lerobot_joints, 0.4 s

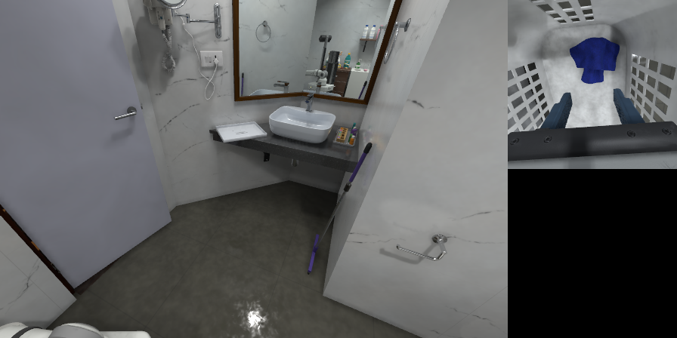R joints -84 89 72 1 16 108, 117 571 232, 0 6 -100, -42 -91 -6, 60. Torso joints 249. Base. Camera -95 -389 1434, 83 -3 -56, -2 -100 3
{"j1.pos": -84.2, "j2.pos": 88.6, "j3.pos": 72.1, "j4.pos": 1.3, "j5.pos": 15.7, "j6.pos": 107.5, "grip.pos": 55, "t1.pos": 248.6, "forward.pos": 0.0, "left.pos": 0.0, "turn_left.pos": 0.0}

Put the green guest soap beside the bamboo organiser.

{"j1.pos": -81.3, "j2.pos": 74.4, "j3.pos": 87.8, "j4.pos": 1.0, "j5.pos": 18.0, "j6.pos": 107.6, "grip.pos": 94, "t1.pos": 248.6, "forward.pos": 0.1, "left.pos": 0.0, "turn_left.pos": 0.0}
